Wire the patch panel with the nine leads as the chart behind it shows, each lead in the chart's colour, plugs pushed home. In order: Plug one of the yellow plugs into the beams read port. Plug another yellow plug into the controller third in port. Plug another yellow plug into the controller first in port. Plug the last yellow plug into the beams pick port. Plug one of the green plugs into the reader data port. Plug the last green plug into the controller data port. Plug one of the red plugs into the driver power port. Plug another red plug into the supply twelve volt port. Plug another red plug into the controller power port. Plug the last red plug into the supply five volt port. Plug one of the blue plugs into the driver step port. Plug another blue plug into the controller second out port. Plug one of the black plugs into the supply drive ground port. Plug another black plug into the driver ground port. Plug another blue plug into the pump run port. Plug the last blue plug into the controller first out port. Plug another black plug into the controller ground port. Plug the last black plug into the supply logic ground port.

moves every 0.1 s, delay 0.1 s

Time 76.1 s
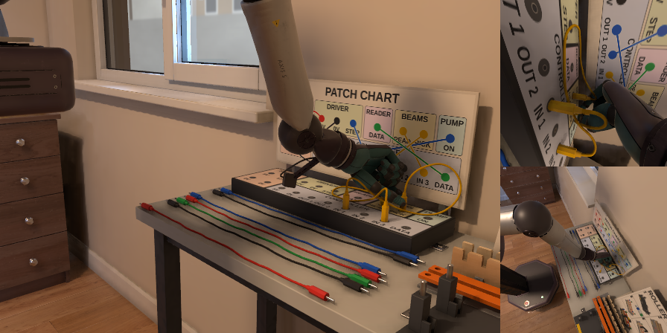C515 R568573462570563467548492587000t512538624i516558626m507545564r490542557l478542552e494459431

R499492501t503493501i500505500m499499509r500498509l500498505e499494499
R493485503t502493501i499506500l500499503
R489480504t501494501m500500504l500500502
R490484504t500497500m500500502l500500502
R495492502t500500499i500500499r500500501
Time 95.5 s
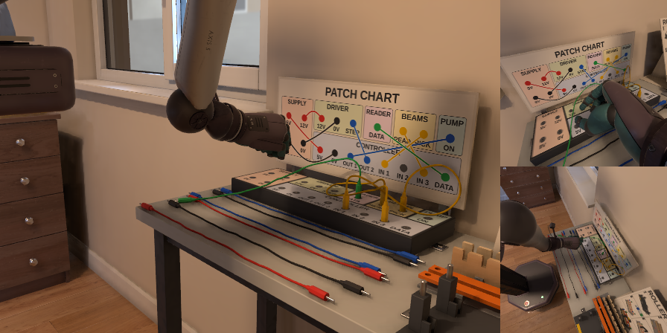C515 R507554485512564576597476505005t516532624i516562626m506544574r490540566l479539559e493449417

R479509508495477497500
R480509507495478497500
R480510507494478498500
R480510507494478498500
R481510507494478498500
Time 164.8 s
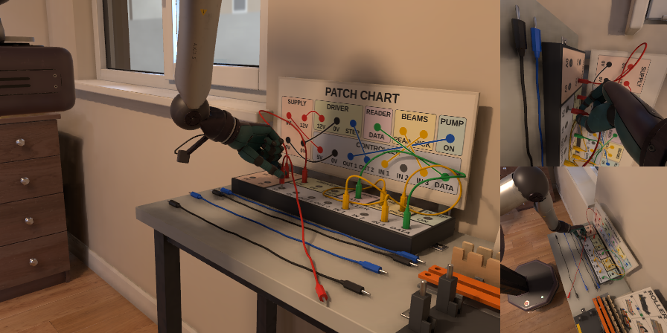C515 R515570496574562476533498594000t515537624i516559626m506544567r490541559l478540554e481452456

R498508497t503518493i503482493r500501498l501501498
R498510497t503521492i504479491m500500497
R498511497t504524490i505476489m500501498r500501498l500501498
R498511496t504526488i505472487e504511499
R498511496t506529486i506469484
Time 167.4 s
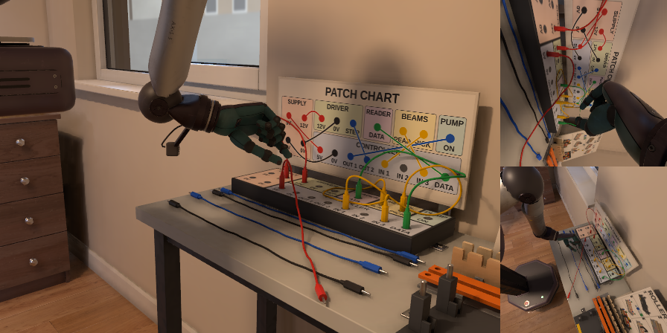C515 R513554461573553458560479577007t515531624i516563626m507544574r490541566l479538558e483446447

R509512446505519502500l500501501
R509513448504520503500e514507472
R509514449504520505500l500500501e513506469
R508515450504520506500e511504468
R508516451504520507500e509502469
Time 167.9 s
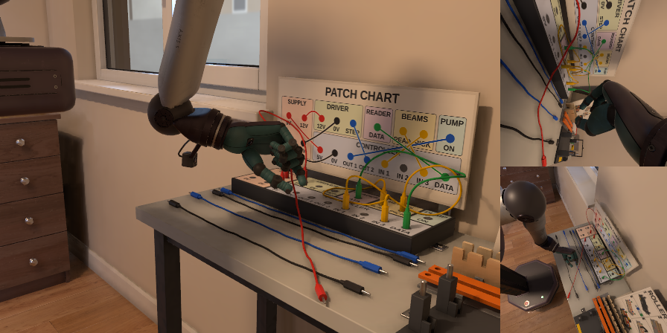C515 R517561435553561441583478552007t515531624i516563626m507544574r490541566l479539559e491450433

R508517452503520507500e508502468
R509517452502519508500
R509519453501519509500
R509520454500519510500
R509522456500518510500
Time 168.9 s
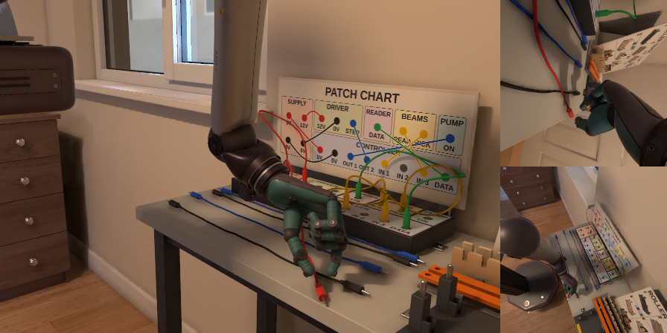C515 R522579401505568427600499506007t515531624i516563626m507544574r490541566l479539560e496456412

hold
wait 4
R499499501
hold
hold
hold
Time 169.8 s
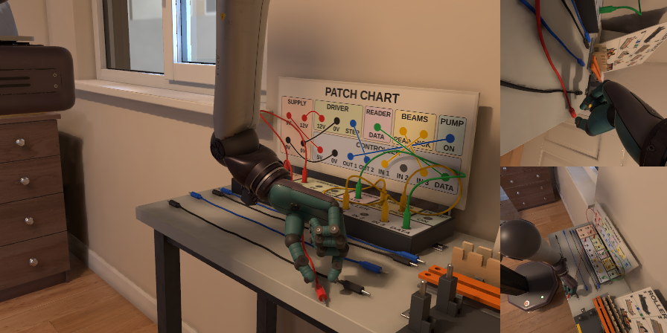C515 R522580400504568427600500506007t515531624i516563626m507544574r490541566l479539560e496457412

R498505500
R498510499
R498513499
R498513499
hold
R499504500
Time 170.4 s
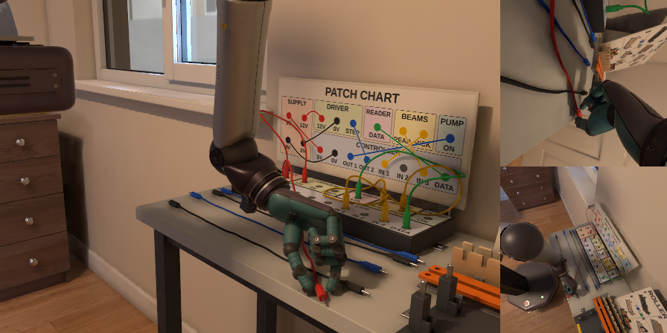C515 R522585400504568427600500506007t515531624i515563626m507544574r490541566l479539560e497462413

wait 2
Ri500500499
Rt501505500i501494500
Ri501495500
Ri501495500
Rt500504500i501492499
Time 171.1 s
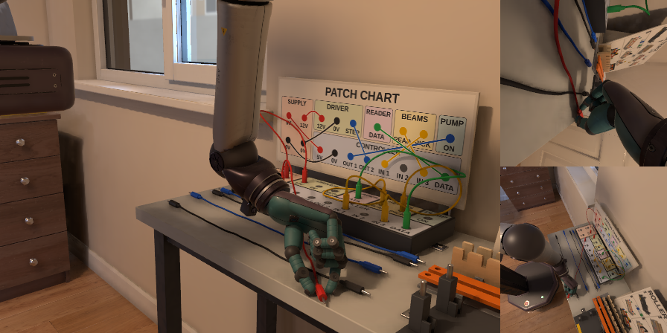C515 R522585400505568427600499506003t515535624i515561626m507544574r490541566l479539560e497462413

Rt500504500
Rt500501500
Rt501504498i502492497
Rt501508497i502488496m500500497r500500498l500501498
Rt502512496i503485494r500500497l501500497
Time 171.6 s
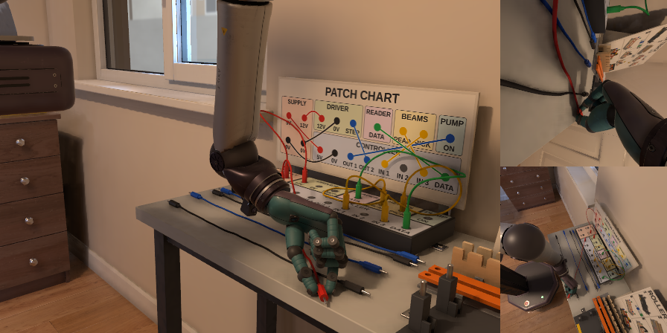C515 R523585400505568427600499506000t515536624i515559627m507544574r490541566l479539559e497462413

Rt501510497m500500497l501501497
R497496500501499501500m500500497r500500497l501501497
R497484503501498502500m500500497r500500497
R499469510501495503500m500500497l500500498
R502458519502492503500t501507498i501490498m500500497r500500497l500500498e486454499
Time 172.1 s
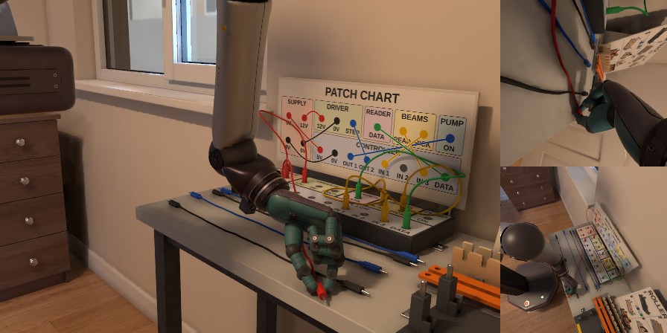C515 R522583401505568427600500507000t515537624i516558626m507544569r490541561l479540555e497460413

R504454528503488504500t501505499i500494499m500500497l500500498e482451498
R507454533504486504500r499501498l500501499e479450498
R510455535504485504500e477452500
R513457537504485503500t501506498i501494498m500500501r500501500e477457500
R516460538505484501500
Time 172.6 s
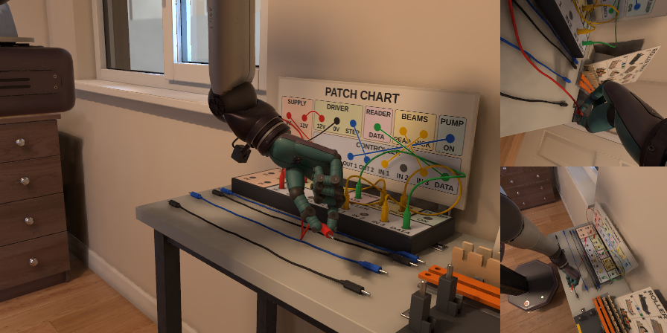C515 R525562414515572433596505527000t515536625i516558626m507544566r490541558l479541553e487435413

R519463538506484499500
R523468537506484497500
R526475536506485494500
R528488535506485490500t501507498i501493498e504506497
R528504532505487487500t501508497i501491497m500500499e517525497
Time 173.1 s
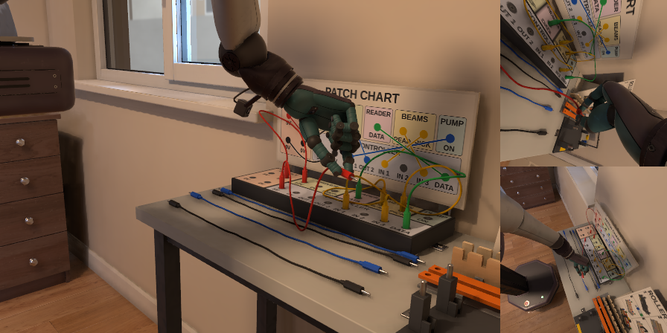C515 R535549430530576443588500547000t515536624i516558626m507544567r490542559l479541553e481426413

R526523526505489485500t501510497i501490497m500501498r499501499l500500499
R523538520504491484500i502489496r499501498
R517548515503492485500t501512497i502488496m500501498
R511552510501494487500t501512496m500500498r500501498l500501499
R506548507501496491500e520559510
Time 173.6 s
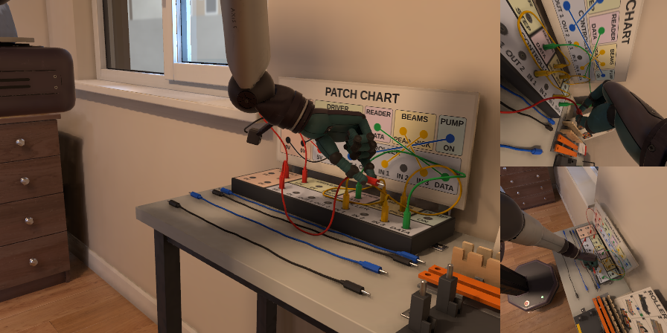C515 R547558442554571455577480560000t515536624i516557626m507545565r490542557l478541552e491444414

R503541503501498494500t502512496e514549506
R501528501t502510497i502490496e508533503
R499515500t501506498i501493498e504519501
R499505500i501494498m500500501r500499501l501499501e501506502
Rm500499502r500499502l501499502e500501502
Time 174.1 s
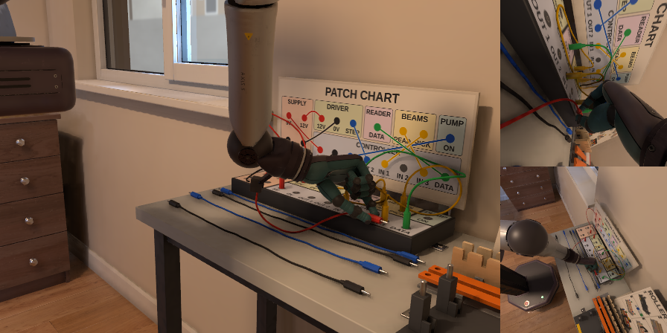C515 R549575444562566457573472563000t515536624i516558626m507545563r490543556l478542551e497463417

Rm500499503r500499502
hold
R499500500t501504499i501495498r500500501l500499501
R499502499m500500501r500500501l500499501
R500504499t500504499m500500502
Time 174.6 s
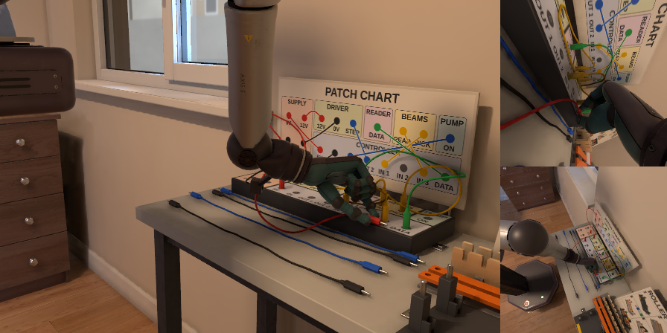C515 R549575444562566457573472563000t516535624i516558626m507544566r490542559l478540553e497463418

R500505499i500495499r500500501l501500501
Rt500504499i500496499
Rt501503499m499500501r500499502l500500501
R499502499m499500502l500500502
Ri501496499r500499502
Rt502502500m500500502
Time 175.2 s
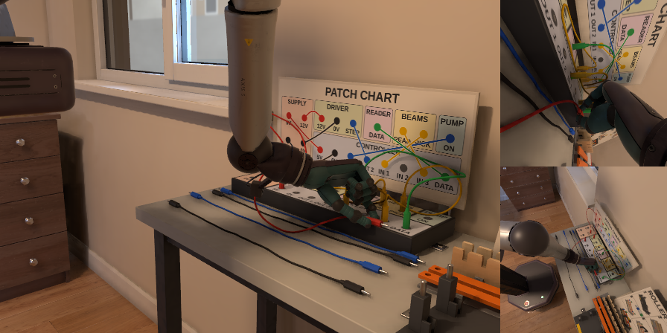C515 R550576444562566457573472563001t514535624i516558626m506544569r490541561l478540556e497464418

Rr500500501
R499502499r500500501l500499501
R499503499m500500501
Rr500500501
Ri500496499
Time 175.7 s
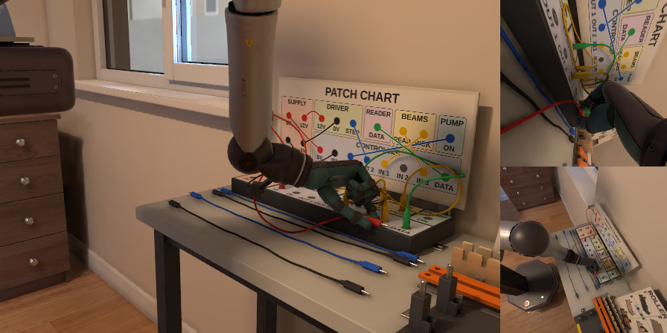C515 R550577444562566457573472563001t515535624i516558626m506544571r490541563l478539557e497465418

hold
hold
R498487501503501503500t501507498i501493498
R497473504507501506500t502511497i502489497m500500498r500500498l501501499e494469487
R497459508511502509500m500500497r500500497l501501498e490456478
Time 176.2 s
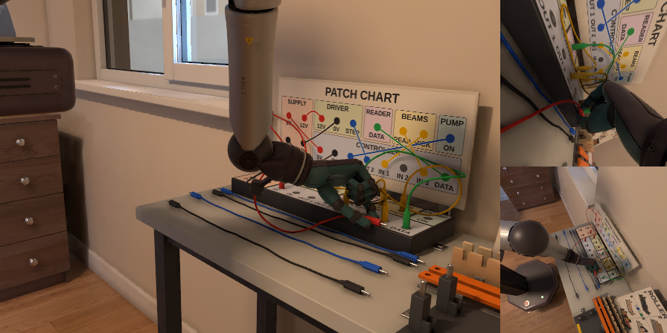C515 R549573445560569459574472561000t515535624i516558626m506544571r490541563l478539557e496460416

R496456510514503511500t501508498i501493498m500500497
R496456512515505513500t501506498i501494498m500500497r500500497l500500498
R495458515516505513500r500501498l500501498
R494460518516506513500
R492462521516507513500
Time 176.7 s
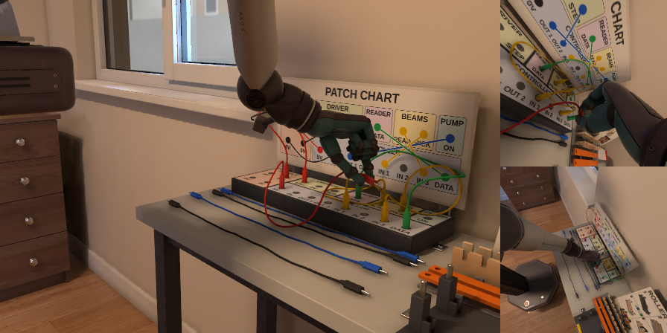C515 R547557451545585472582474551001t515535624i516558626m506544567r490541559l479541554e491443409

R490465524515508513500e480467496
R488467528515508513500e481471500
R487469531515509512500e483474505
R486470533515510512500e484477509
R484473536514511511500e486481512
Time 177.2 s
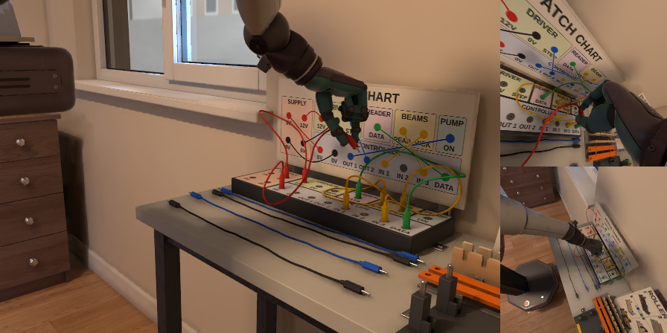C515 R542543463525596489592481535001t515535624i516558626m506544567r490542559l479541554e482429407

R482476537513512510500e488486513
R481479539513513508500
R480482540513514507500
R479485541513515506500
R478488541512516505500
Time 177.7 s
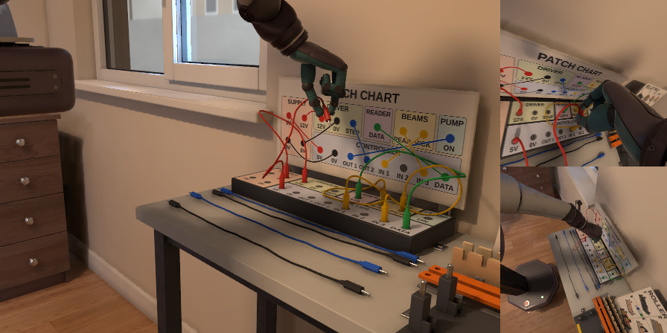C515 R533533481511599506599489513001t515535624i516558626m506544567r490542559l479541554e477423413

R479490540512516504500
R479493540512517503500
R479497538513517501500e505510524
R479500537513517500500e506513526
R480503535512517498500e506515528
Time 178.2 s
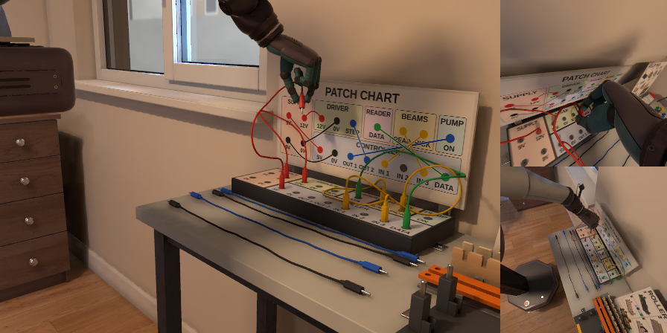C515 R524530500509597523599494485001t515535624i516558626m506544567r490542559l479541554e477424423

R481505533512517497500
R482508530513517496500
R483511527513517496500
R484516525513517495500
R486519523513517495500
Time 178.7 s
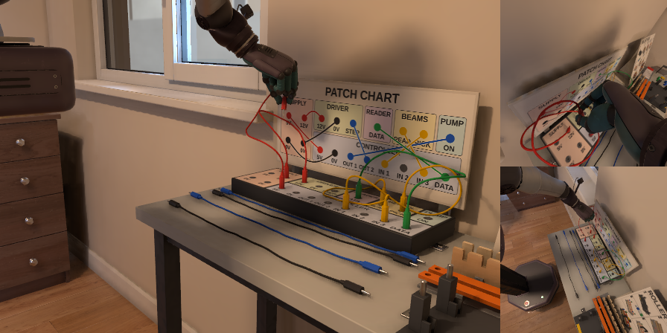C515 R516533514521590537591495459001t515535624i516558626m506544567r490542559l479541554e479431436

R487525520513516494500
R488531518513516493500
R489540515513515493500
R491547512513513493500
R494551507510510495500
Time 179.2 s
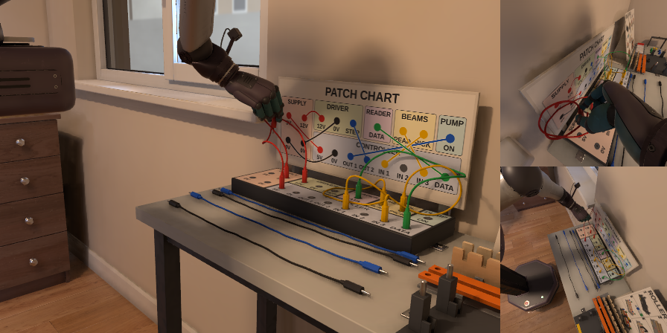C515 R512547524540579546578498437001t516535624i516558626m506544567r490542559l479541554e480445452

R497550504507507496500t500505499i501493498
R498542501504504498500e501540516
R499533499
R499519499
hold
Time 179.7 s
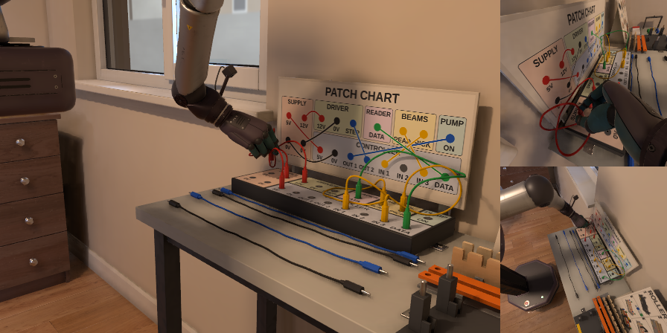C515 R511566525547573549572500431001t515534625i516557626m506544567r490542559l479541554e480463462

hold
R500500498
hold
hold
R500499499
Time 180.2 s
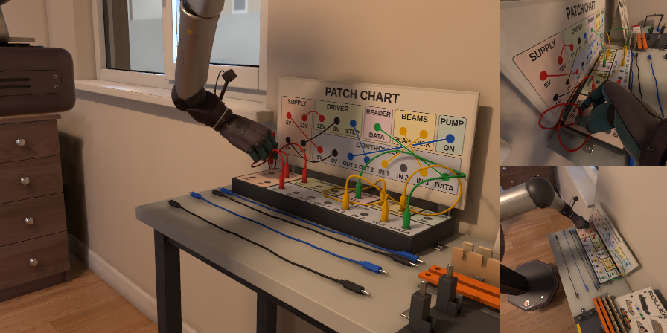C515 R511567525547573549572500431001t515534625i516557626m506544567r490542559l479541554e480465463

R501499499
R501498498
hold
hold
hold
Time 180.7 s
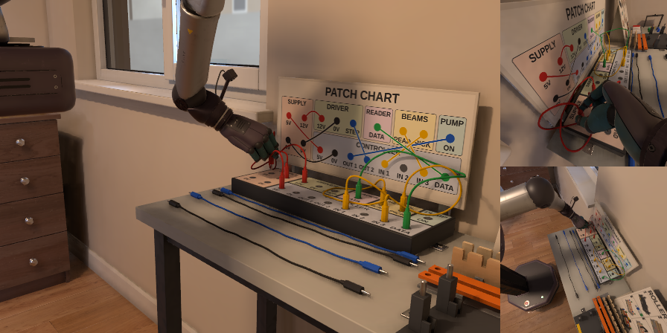C515 R511567525547573549572500431001t515534625i516557626m506544567r490542559l479541554e480465462

hold
R500496499
R500491499
R499488499
R496488499
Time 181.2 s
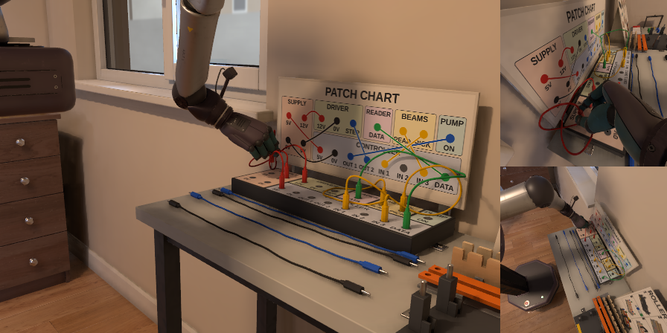C515 R511565525547573549572500431001t515534625i516557626m506544567r490542559l479541554e480463462

R493491500
R490496501
R491502502
R492508501
R496512500
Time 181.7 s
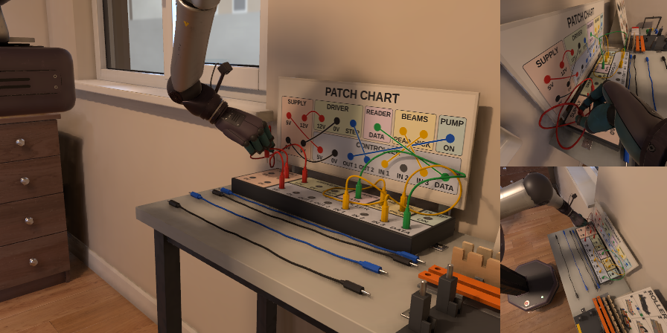C515 R508563526547573549572500431001t515534625i516557626m506544567r490542559l479541554e479462463

R498514499
R500509499
hold
hold
hold
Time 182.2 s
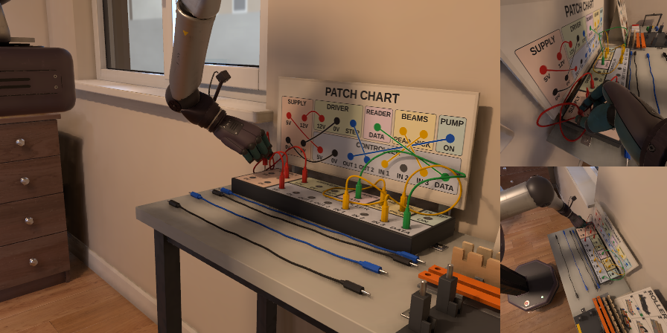C515 R507568526547573549572500431001t515534625i516557626m506544567r490542559l479541554e479466464

R501502500
R503503501
R506503500
R510501498
R512500496
R512499496
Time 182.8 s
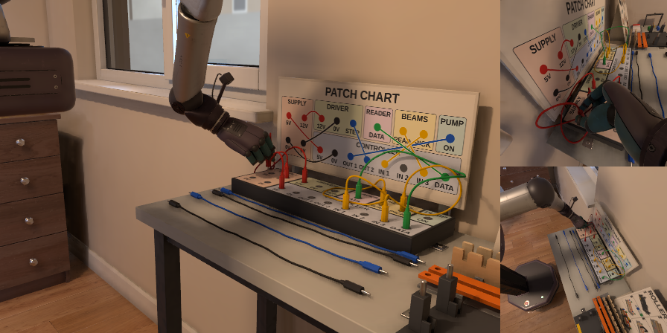C515 R510569526547573549572500431001t515534625i516557626m506544567r490542559l479541554e479467464

R512499496
R512499496
R513499497
R511499497
R505498497
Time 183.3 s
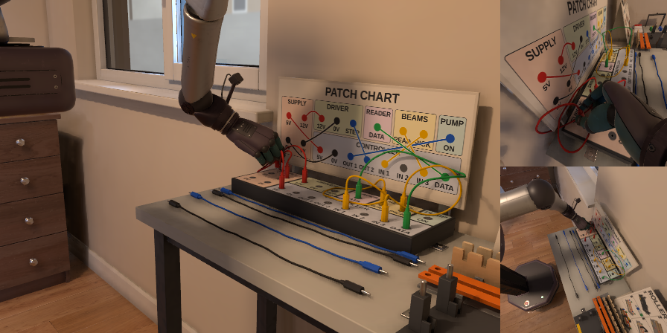C515 R515569525547573549572500431001t515534625i516557626m506544567r490542559l479541554e480467462

R497498496
R490498498
R486498499
R488498501
R491499501
